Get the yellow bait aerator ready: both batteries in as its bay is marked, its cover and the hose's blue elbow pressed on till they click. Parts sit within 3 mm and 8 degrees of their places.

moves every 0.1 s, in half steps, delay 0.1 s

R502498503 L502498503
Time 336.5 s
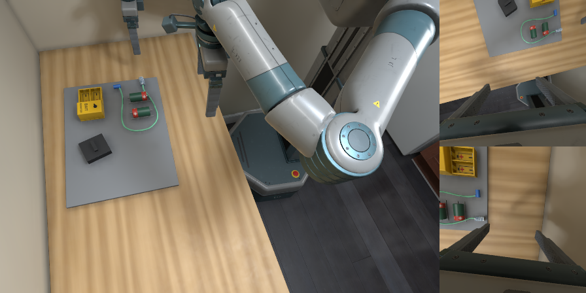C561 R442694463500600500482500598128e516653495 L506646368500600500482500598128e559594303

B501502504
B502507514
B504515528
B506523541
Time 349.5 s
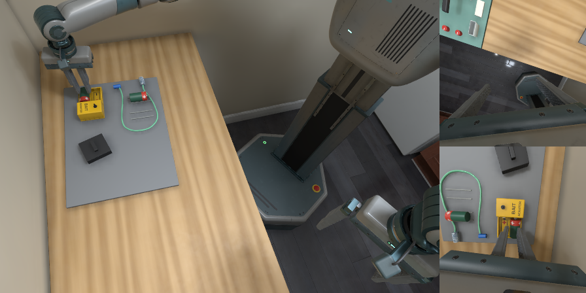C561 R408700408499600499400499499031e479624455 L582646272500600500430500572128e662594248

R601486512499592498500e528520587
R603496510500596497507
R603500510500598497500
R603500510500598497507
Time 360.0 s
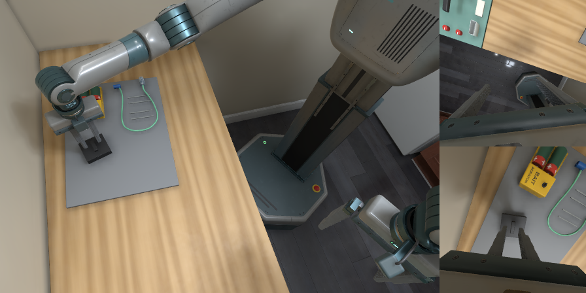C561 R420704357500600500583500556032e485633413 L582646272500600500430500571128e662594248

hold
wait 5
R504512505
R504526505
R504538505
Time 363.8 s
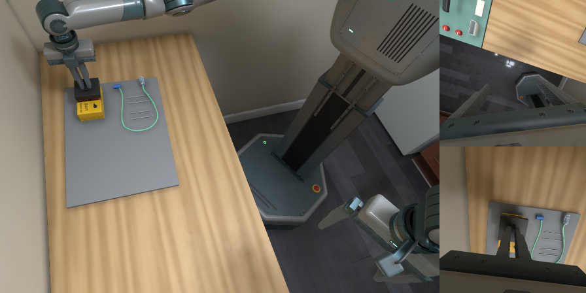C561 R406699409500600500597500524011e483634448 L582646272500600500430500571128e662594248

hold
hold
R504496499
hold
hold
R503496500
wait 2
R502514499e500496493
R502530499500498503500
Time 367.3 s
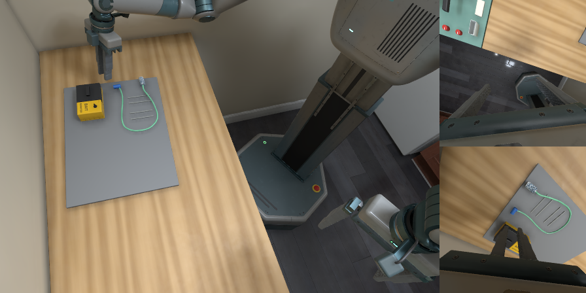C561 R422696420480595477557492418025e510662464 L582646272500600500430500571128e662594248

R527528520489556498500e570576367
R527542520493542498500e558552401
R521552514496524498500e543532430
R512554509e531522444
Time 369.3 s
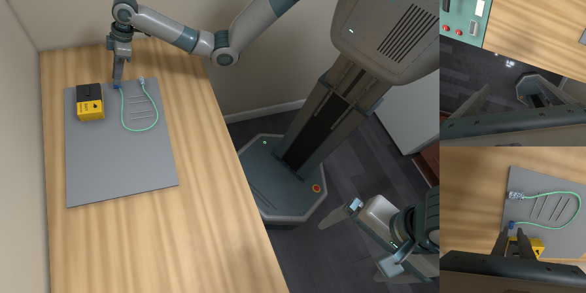C561 R427709424475594477531486406025e524675439 L582646272500600500430500571128e662594248

R503542500e511504454
R503530500e506502465
R501512502500500500475
hold
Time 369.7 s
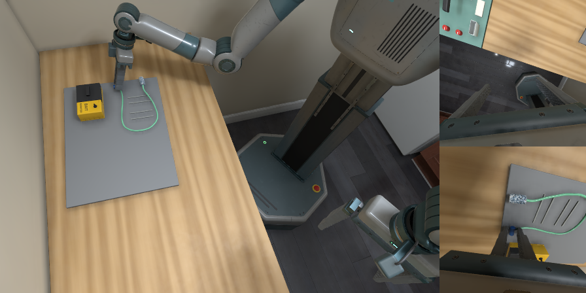C561 R427716424474594478531486406025e526676433 L582646272500600500430500571128e662594248

R502500503
hold
R503498500
R502476499e490492473
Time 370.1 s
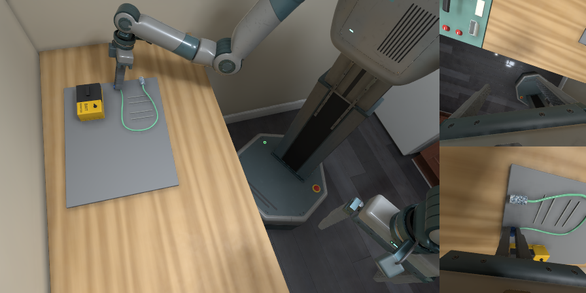C561 R427715424474594477531486406014e526676433 L582646272500600500430500571128e662594248

R500452497503496498500e475480446
R500436490512476489500e442460449
R499434486520456477500
R498448487522450473500
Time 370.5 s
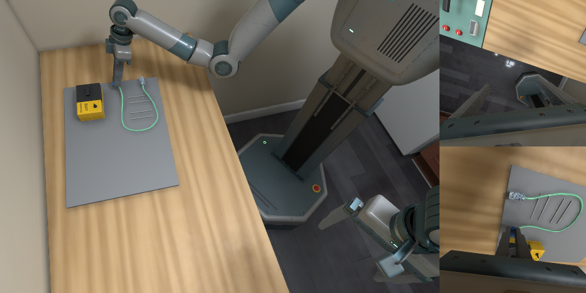C561 R427706422485597481544490411013e519671426 L583646272500600500430500571128e662594248

R498464491519458476500
R501478494514466482500
R500480493512470486500e453466530
R497478492512472486500e451464564
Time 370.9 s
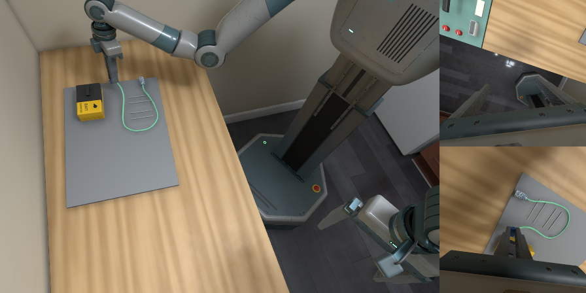C561 R426702421498599488559491420013e508664429 L582646272500600500430500571128e662594248

R497478492512470486500e440452607
R500478493513464480500e426432608
R501478492516456475500e415410586
R500474490518450471500e408394547
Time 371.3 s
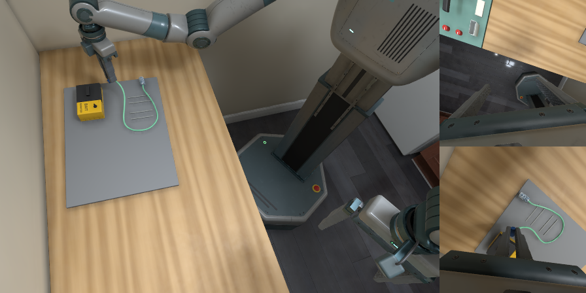C561 R425698418512599501576491436013e497654446 L582646272500600500430500571128e662594248

R498470487521446472500e410386510
R499468486523444470500e418384477
R498468484524442469500e429386446
R495466486529436476500e440400427
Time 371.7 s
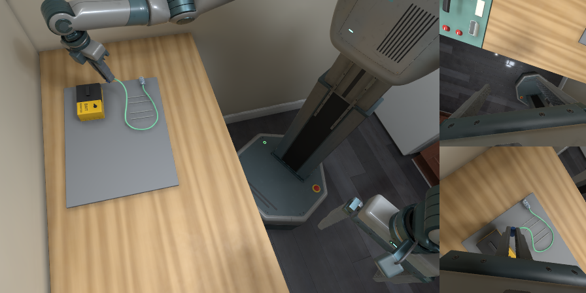C561 R425695416525595518590484459013e483635445 L582646272500600500430500571128e662594248

R491464484535428484500e460422423
R486466481542420503500e479456448
R482472476544416522500e494488479
R480476473544414535500
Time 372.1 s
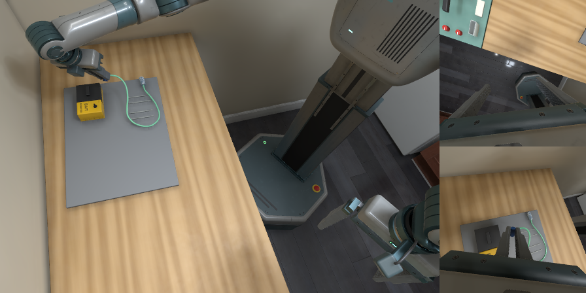C561 R422689413512586549599488498013e478626437 L582646272500600500430500572128e662594248

R482480469542414539500 L504498502
R481480464542414539500
R482482459543414540500
R482484453543414540500
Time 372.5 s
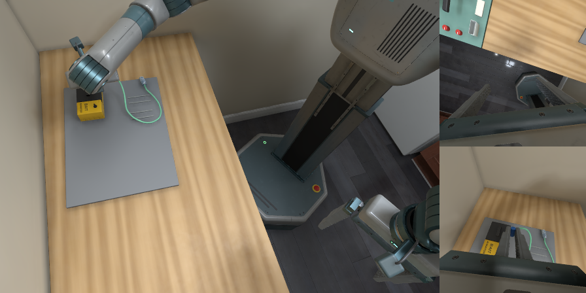C561 R418686406458566562585505552013e479629441 L583646272500600500430500571128e662594248

R484486449543414540500e504506525
R487488452542414539500e505508534
R489494456542416539500
R496518461532436529500
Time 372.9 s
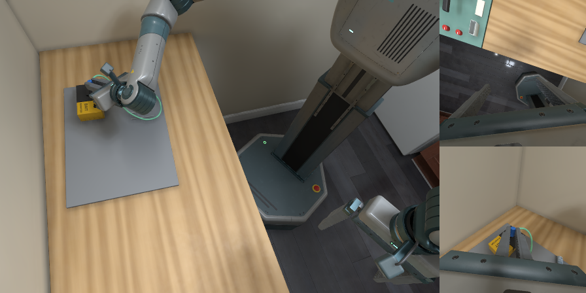C561 R415684398422541547553504585013e480630447 L583646272500600500430500571128e662594248

R499544468519460518500
R500564477507482510500
R500568487
R502550496
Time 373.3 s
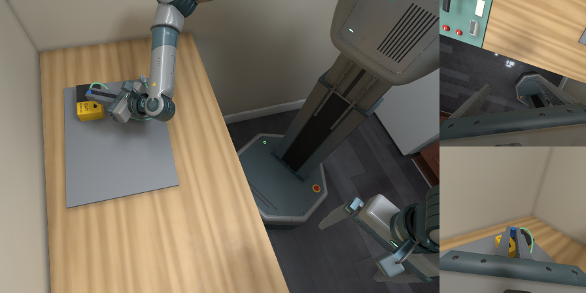C561 R415694394411530535537500593013e483636446 L582646272500600500430500571128e662594248

hold
hold
hold
hold
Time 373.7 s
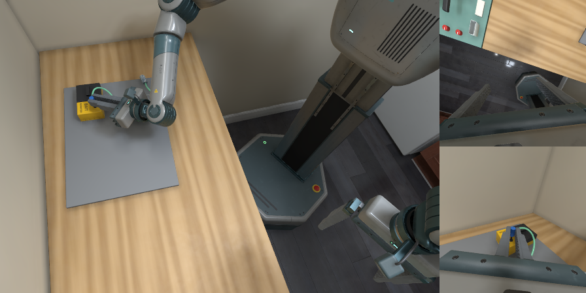C561 R415697394411530535537500593013e484637446 L583646272500600500430500571128e662594248

hold
hold
R502504499501500502500
R502512499
R503520500502500503500
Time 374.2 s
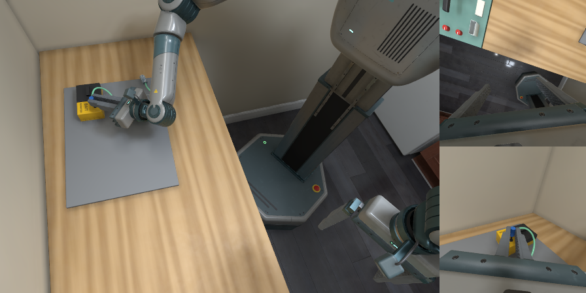C561 R415698394411530535537500593013e485638445 L582646272500600500430500571128e662594248

R501522502
R501524502e505510484
R501524502
R501526502
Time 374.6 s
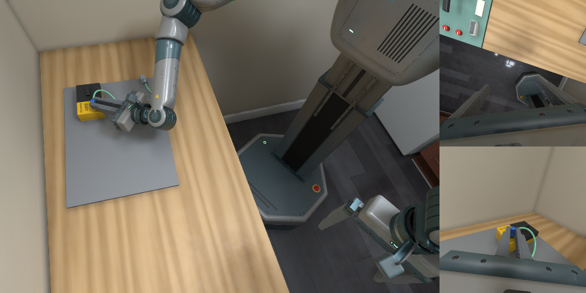C561 R415702394411528535537500593013e486640443 L583646272500600500430500571128e662594248

R503526500
R503528500499498496500
hold
R501526502
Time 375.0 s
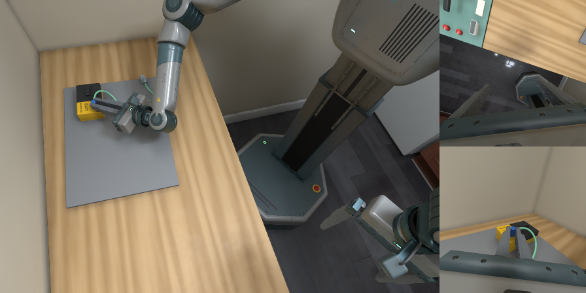C561 R415702394410525536537500593014e487641441 L583646272500600500430500571128e662594248

hold
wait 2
R501512502
R503504500498498491515
R503502500
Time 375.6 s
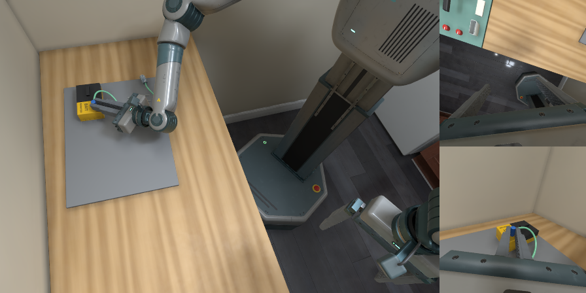C561 R415702394410526536537500593013e487641442 L583646272500600500430500571128e662594248

hold
hold
R507492502
R519488496
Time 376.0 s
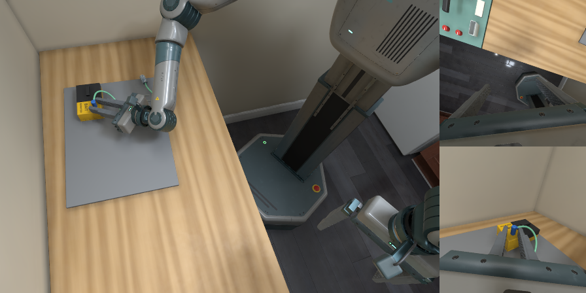C561 R415703393411529535536499593028e486640443 L582646272500600500430500571128e662594248

R536480488498500501504
R554460479e495492494
R568438474500500500512
R565414476
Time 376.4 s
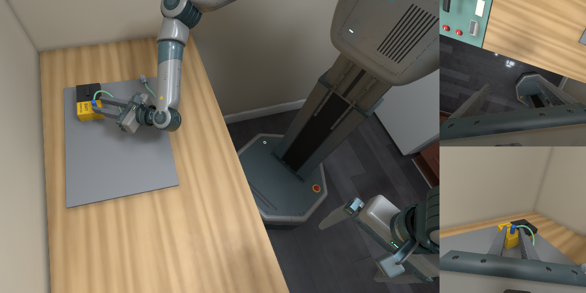C561 R421699391411529535536500593045e485639443 L582646272500600500430500571128e662594248

R554402482500502500505
R534408489
R524428492
R513458498
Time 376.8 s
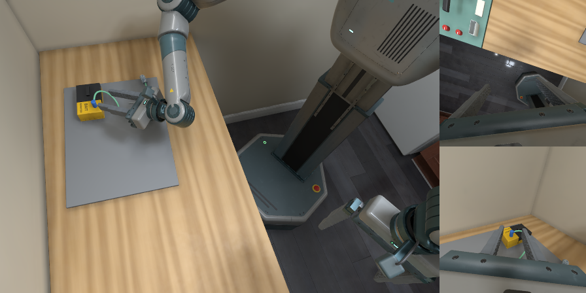C561 R430684388411530535536500593050e483635444 L583646272500600500430500571128e662594248

hold
hold
R501496502
hold
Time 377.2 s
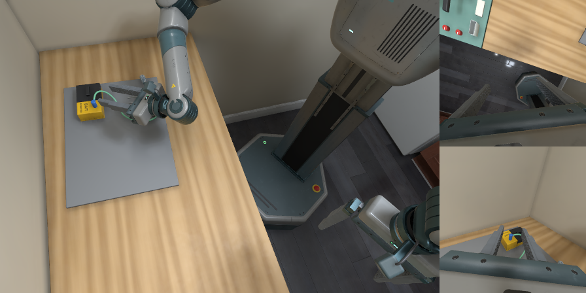C561 R431681387411529535537500593050e483635444 L582646272500600500430500571128e662594248

hold
hold
hold
hold
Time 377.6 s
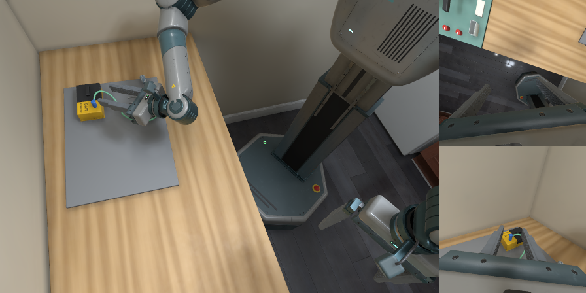C561 R431680387411529535537500593050e483635444 L582646272500600500430500571128e662594248

hold
hold
hold
hold
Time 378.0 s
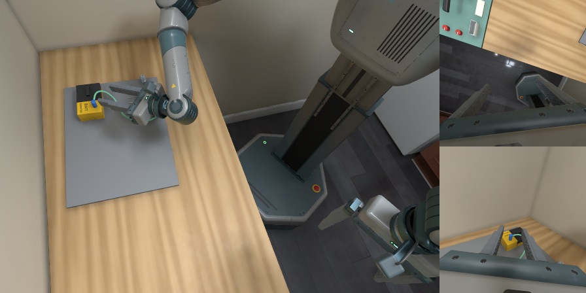C561 R431680387411529535537500593050e483635444 L582646272500600500430500571128e662594248

done
